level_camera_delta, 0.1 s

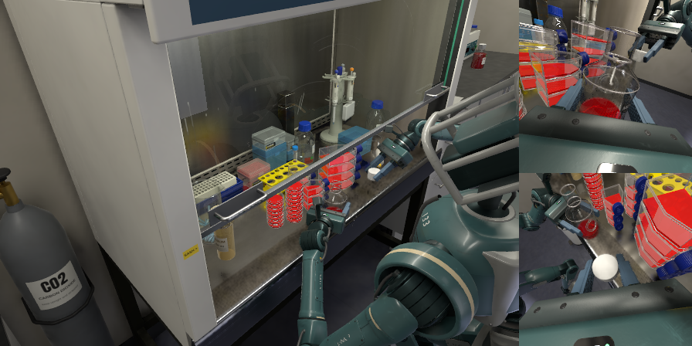R 349 629 1010, -72 65 -23, -31 -1 95, 40. L 209 682 921, 46 6 89, 89 1 -46, 71. Camera 1535, -3 51 86, 100 5 0

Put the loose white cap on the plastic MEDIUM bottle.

R476484450500492500461 L500500500500500500490
